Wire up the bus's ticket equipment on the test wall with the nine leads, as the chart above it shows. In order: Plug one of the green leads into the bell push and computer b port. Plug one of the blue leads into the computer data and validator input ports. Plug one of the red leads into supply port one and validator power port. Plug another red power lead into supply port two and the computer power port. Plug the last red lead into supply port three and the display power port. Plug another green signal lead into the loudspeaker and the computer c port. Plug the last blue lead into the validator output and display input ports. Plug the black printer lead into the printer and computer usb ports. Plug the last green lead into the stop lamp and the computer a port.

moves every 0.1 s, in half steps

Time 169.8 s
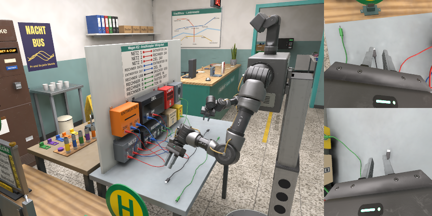C518 R591668672499587548595516474027e663622669 L506671510453579461436500577027e576631475

R529554510491532484500 L502540491501480499500
R514554502489528482500 L500540497500480500500
R507546498489524485500 L501534499500484500500
R505536497492520488500 L501524499500488500500
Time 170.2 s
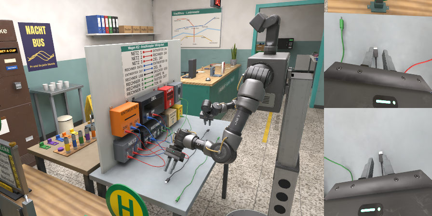C518 R594679673518590540589502455027e659627661 L506678509459580456427500568027e573629476

R504520498 L503512500
R503506500499504499500
hold
hold
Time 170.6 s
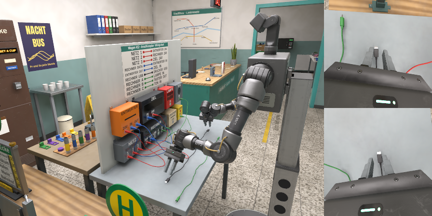C518 R595680673521590538587500451027e658628658 L506679509460579455426500567027e572629476

R499500499
hold
R499500499
R499500499
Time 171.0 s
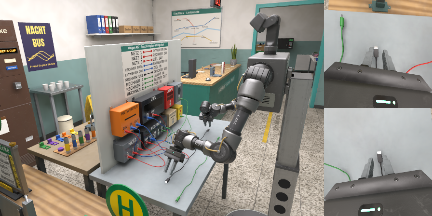C518 R594680673521590538588500452027e657628658 L506679509460580455426500567027e572629476

hold
hold
hold
R501514501500504500500 L501512501500490500500
R503528500500508500500 L503522503500480500500
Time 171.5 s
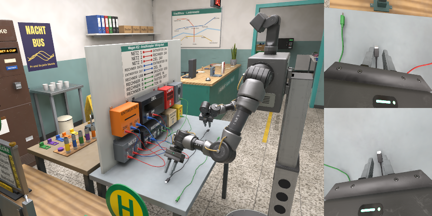C518 R594682673522590538587500450027e657628657 L506681509462580453423500563027e572629477

R504534498500510500500 L502526504500474500500
R501528499500508500500 L502526504500474500500
R501524499 L501526501501482501500
R501520499 L501526501501490501500
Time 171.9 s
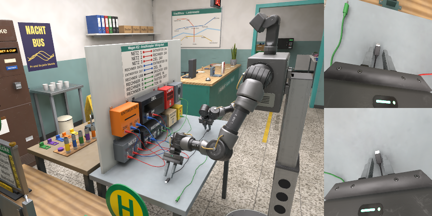C518 R595688672524590536584500446027e656630654 L506687510469580448414500551027e569629481

R501518499 L503524500
R500518500 L500522500
L500514500
R500504500
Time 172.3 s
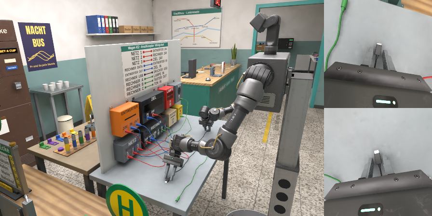C518 R595691672523590537584500446027e656631652 L506690510470580448413499550027e567628482

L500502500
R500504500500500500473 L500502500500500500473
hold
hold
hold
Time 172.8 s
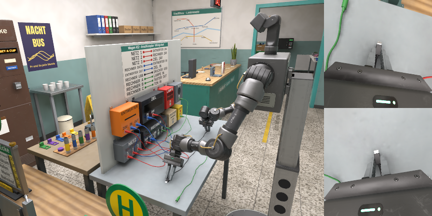C518 R595691672524590537584500446015e656631652 L507690510470579447413499549015e567628482

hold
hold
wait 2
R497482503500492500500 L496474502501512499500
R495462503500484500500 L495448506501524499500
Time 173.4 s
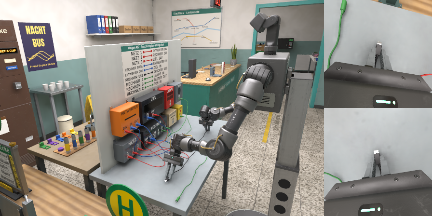C518 R595690672523590537585500448015e656631653 L506688510468580449415500552015e568629481

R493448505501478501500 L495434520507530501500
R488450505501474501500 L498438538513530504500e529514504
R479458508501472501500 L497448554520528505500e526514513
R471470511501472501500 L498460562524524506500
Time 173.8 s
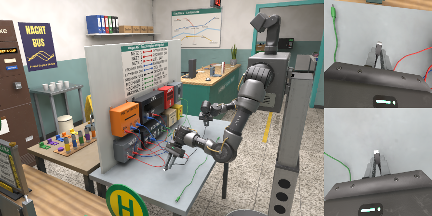C518 R591679674514590542594501467015e658628659 L506675519456584468430491570015e574631480

R465480512503472503500 L497468567524526506500
R464484510504470504500 L499472564523528507500
R465484512504470504500 L500474559519530509500
R465482512504472504500 L504478555515532508500
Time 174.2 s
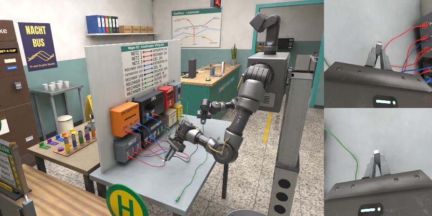C518 R584675677502589546599504488015e658627660 L506669532447584490446476581015e576632479

R464482510504472504500 L506482551510536509500
R464484510503470503500 L507488546506536511500
R464484510503470503500 L508494539502536510500
R465486509503472503500 L510498533500536508500
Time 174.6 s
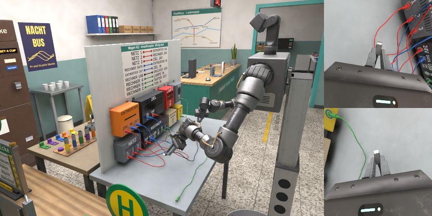C518 R576672679490587548599506509015e657627659 L507666542441580508471470591015e564622469

R464488510503472503500 L512500532499536510500e411408452
R465488512503470503500 L514500532498536511500e420412469
R465490512501470501500 L515500535495534512500e440434489
R465490509503470500500 L518498540494534513500
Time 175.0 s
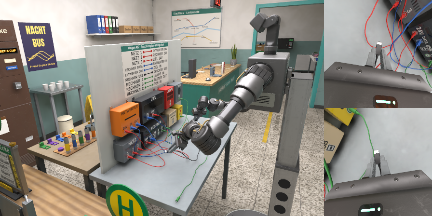C518 R568669681479587545595507531015e657629656 L511666549438576521498471596015e548606463

R465492509501472499500 L521496551491534513500
R464492510501472499500 L525498562486530512500
R464494510501470499500 L530498581482524511500
R464496510501470499500 L532498593478518510500
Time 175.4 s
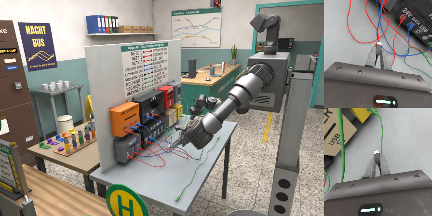C518 R561668683472586542587505548015e653630651 L516666561437573527518480596015e542604472

R464498510500472497500 L522498601476516508500
R465498509498472496500 L505498599479514505500
R465498509498472496500 L482500589483514501500
R464498508498470496500 L462502576489516498500
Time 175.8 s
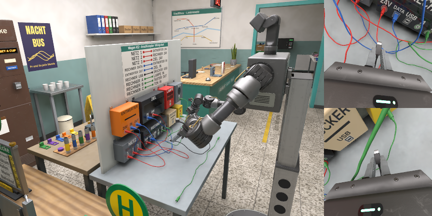C518 R553668686466588533574503568015e647630646 L516666584437574522531497595015e546614493

R464498508500472494500 L445502564493516496500e510514560
R465500506500472494500 L435502557494516495500e500500557
R464500508500470494500 L431502556495518493500e493492558
R467500510500472494500 L435504554495518493500e488484559
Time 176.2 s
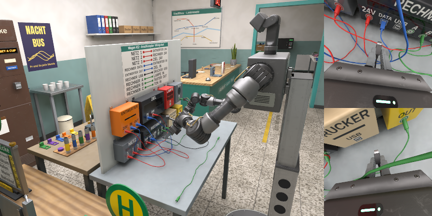C518 R545668687463589525557501582015e638627645 L503667596443578526542500591015e547616505

R472498507500476497500 L444500547497514495500e482478553
R479498505500482497500 L458500535498510496500
L475500518500506497500
R497498500
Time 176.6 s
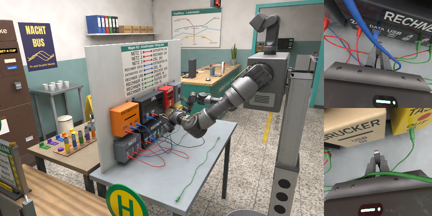C518 R541668688462590521548500588015e633623647 L495667603447580529548500588015e544612515

hold
L501498499500500500500
hold
hold
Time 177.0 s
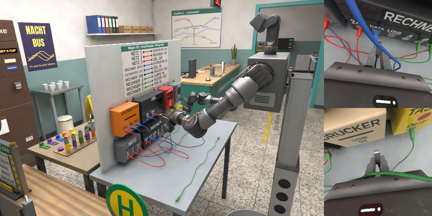C518 R541668688462590521549500587015e633623647 L495667603447580529548500588015e544612515

hold
hold
hold
R503498500
hold
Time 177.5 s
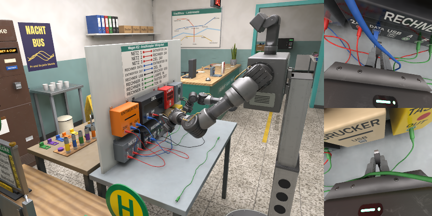C518 R542668688462590521549500587015e633623647 L495667603447580529548500588015e544612515

hold
hold
R485512492500498500500
R471522482
R460528475
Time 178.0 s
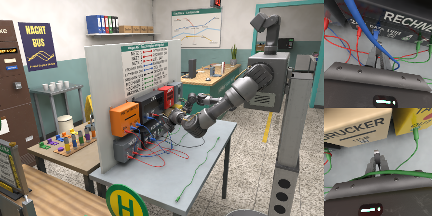C518 R539670687462590521548500588015e631622647 L495667603447580529548500588015e544612515

R460530475499500501500
R465524482
R474514493
R479506503
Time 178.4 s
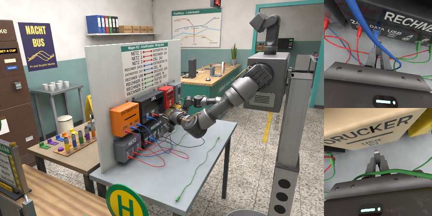C518 R531675683462590520548501588015e625618647 L495667603447580529548500588015e544612515

R482504505
R489500503
hold
hold
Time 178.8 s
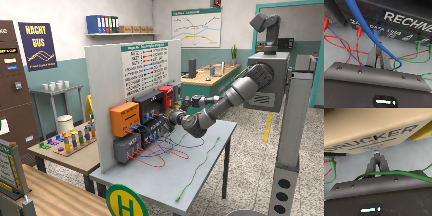C518 R529676684461590520548501588015e622616647 L495667603447580529548500588015e544612515

hold
R500500500
R492500503
R483498507
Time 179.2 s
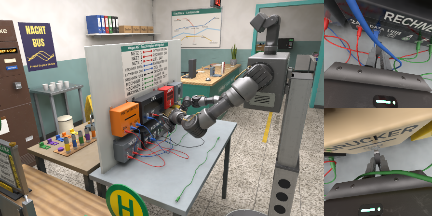C518 R528676684461590520548501588015e622615647 L495667603447580529548500588015e544612515

R481498510
R481500510
R482498511
R482498511
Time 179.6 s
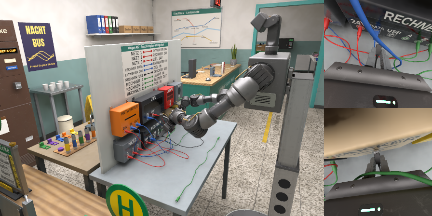C518 R526676685463591520548500588015e617610648 L496666603447580529548500588015e544612515

R481500512
R481498512
R484498509
hold
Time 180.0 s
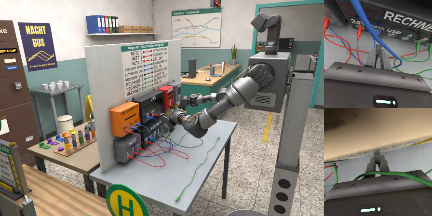C518 R525676686463591520548501588015e616609649 L496666602447580529548500588015e544612515

hold
R492498506
R499498501
R500498500
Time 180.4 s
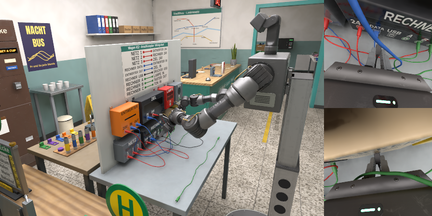C518 R525676686463591520548501588015e617611648 L495667603447580529548500588015e544612515

R500498500
hold
hold
R500498500500500500512
